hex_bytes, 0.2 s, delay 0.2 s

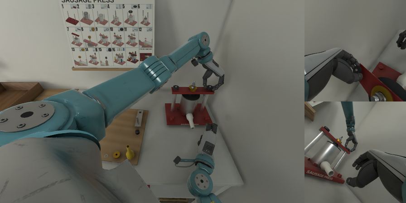R 239 469 312, 34 54 77, 37 -83 42, 40, tips 15 19 124, 21 74 125, 4 74 125. L 289 359 502, -1 100 0, -96 0 27, 22, tips 16 -29 124, 24 -66 125, 6 -66 125. Base. Head 47 42. Camera 554, 0 67 74, 100 0 0

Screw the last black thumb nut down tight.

80080080080080080094A8008008008008008008008008007F08058077FE7E5712BDF7FE8237F58007EA8057F67E4800800800800800800
